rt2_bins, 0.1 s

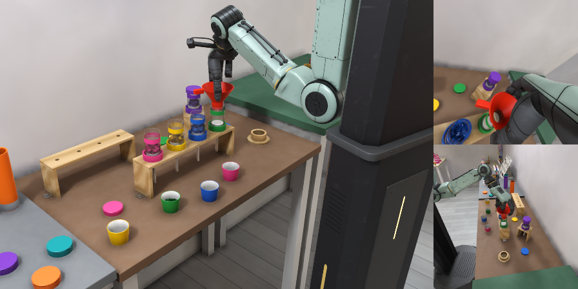R 487 21 241, -1 -1 -100, 87 -50 0, 86, tips 20 4 149, 31 111 150, 8 108 150, -13 52 67. Camera -603 738 733, 74 -49 -47, -54 -84 2

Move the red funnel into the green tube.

0 128 128 124 128 128 128 98 128 128 128 128 128 128 128 128 128 128 128 128
